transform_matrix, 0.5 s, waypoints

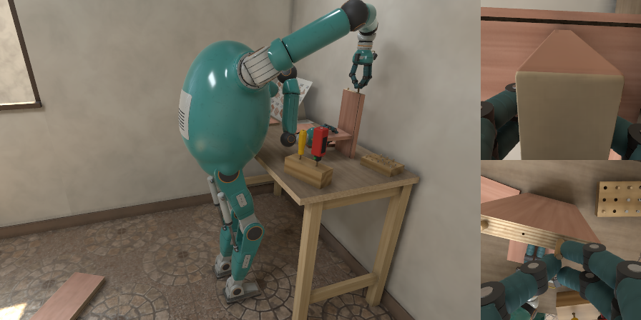R 531 -143 1099, 0 0 -100, 20 -98 0, 0, tips 0 -8 146, 12 8 147, -12 4 145. L 470 -100 862, 100 -10 0, 0 1 -100, 11, tips 0 14 144, 12 -14 146, -12 -14 145. Base. Camera -434 -1180 1325, 34 85 -41, 93 -37 1
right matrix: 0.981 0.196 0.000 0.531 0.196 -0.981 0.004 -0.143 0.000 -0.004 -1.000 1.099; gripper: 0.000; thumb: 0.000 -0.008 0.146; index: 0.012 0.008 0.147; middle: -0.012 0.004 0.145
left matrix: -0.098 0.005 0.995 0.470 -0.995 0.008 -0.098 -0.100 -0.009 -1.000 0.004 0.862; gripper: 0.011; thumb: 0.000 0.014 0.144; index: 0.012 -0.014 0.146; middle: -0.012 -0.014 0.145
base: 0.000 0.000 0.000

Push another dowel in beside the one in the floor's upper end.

right matrix: 0.981 0.196 0.000 0.530 0.196 -0.981 0.003 -0.142 0.000 -0.003 -1.000 1.091; thumb: 0.000 0.001 0.142; index: 0.012 -0.001 0.143; middle: -0.012 0.001 0.144
left matrix: -0.098 0.005 0.995 0.470 -0.995 0.009 -0.098 -0.100 -0.009 -1.000 0.004 0.863; gripper: 0.000; thumb: 0.000 -0.026 0.117; index: 0.012 0.023 0.122; middle: -0.012 0.023 0.122
